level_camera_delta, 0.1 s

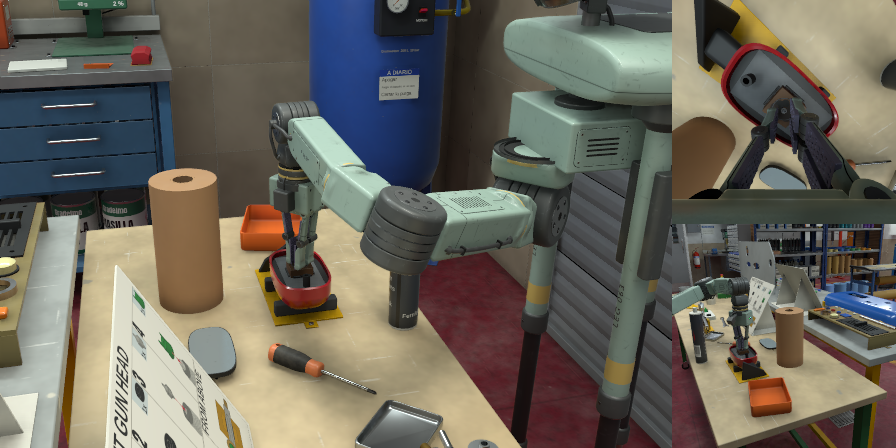R -65 593 1247, 0 100 0, 83 0 -56, 15. Base. Camera 690, 0 39 92, 100 -1 0

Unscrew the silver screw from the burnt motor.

R499500502500558500499 B500500500
